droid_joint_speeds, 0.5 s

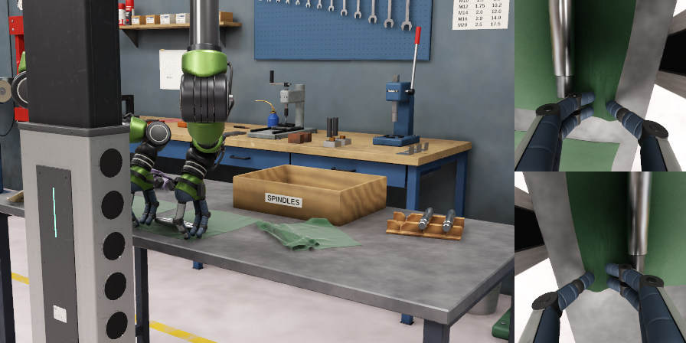R joints -40 -25 99 25 -103 40, 160 -96 17, 3 0 -100, 100 -2 3, 15, tips 0 -17 145, 12 15 147, -12 16 146. L joints -40 -25 98 24 -104 38, 165 97 17, 3 0 -100, -100 2 -3, 16, tips 0 17 145, 12 -16 147, -12 -16 147. Torso joints 840. Base. Camera -1028 -1197 458, 79 59 -17, 60 -80 0

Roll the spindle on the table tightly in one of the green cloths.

[0.04, 0.02, -0.02, -0.02, -0.02, -0.03, 1.00, 0.000, 0.014, 0.001, 0.000, -0.014, 0.000, 0.000, -0.016, 0.000, 0.04, 0.03, -0.02, -0.02, -0.02, -0.03, 1.00, 0.000, -0.014, 0.000, 0.000, 0.014, 0.000, 0.000, 0.014, 0.000, 0.000, 0.000, 0.000, 0.000]
